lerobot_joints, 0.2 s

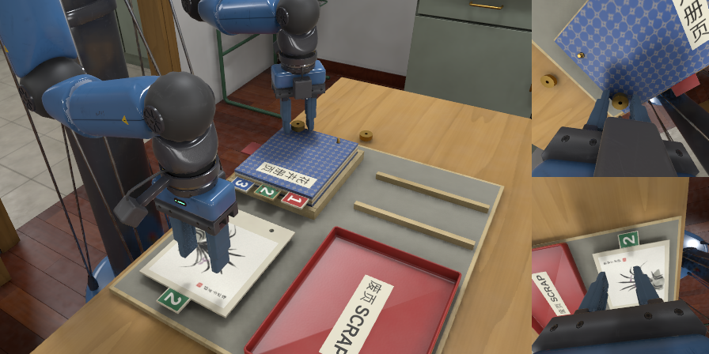R joints 9 -2 111 0 -110 -100, 412 -269 91, 0 0 -100, -100 -1 0, 45. L joints -19 -14 118 0 -104 -29, 333 127 67, 0 0 -100, -74 -67 0, 37. Torso joints 743. Base. Camera 747 -600 558, -45 66 -60, 84 54 -4
{"right_j1.pos": 9.2, "right_j2.pos": -1.9, "right_j3.pos": 111.3, "right_j4.pos": 0.1, "right_j5.pos": -109.5, "right_j6.pos": -99.6, "right_grip.pos": 47, "left_j1.pos": -19.4, "left_j2.pos": -13.6, "left_j3.pos": 118.2, "left_j4.pos": -0.2, "left_j5.pos": -104.5, "left_j6.pos": -28.6, "left_grip.pos": 40, "t1.pos": 743.1, "forward.pos": 0.0, "left.pos": 0.0, "turn_left.pos": 0.0}

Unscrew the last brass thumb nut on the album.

{"right_j1.pos": 9.2, "right_j2.pos": -1.9, "right_j3.pos": 111.3, "right_j4.pos": 0.1, "right_j5.pos": -109.5, "right_j6.pos": -99.6, "right_grip.pos": 47, "left_j1.pos": -19.4, "left_j2.pos": -13.7, "left_j3.pos": 118.2, "left_j4.pos": -0.1, "left_j5.pos": -104.4, "left_j6.pos": -56.0, "left_grip.pos": 40, "t1.pos": 743.1, "forward.pos": 0.1, "left.pos": 0.1, "turn_left.pos": 0.0}
